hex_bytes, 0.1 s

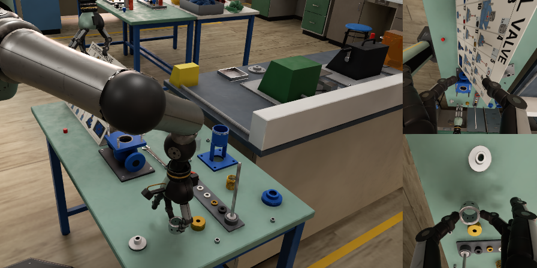R -16 712 757, 0 100 -1, -56 1 83, 36, tips 0 -28 145, 23 81 144, 0 25 146, -23 84 143. L -360 476 1373, 15 97 -21, 83 0 56, 47, tips 0 33 145, 23 -103 129, 0 -32 147, -23 -103 129. Base. Camera 778, 4 50 86, 100 -7 0

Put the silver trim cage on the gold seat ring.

7E08E37B4800800800D458008008008008008008008008008008008008088038028008008009EB800800800800800800800800800800800800800800800
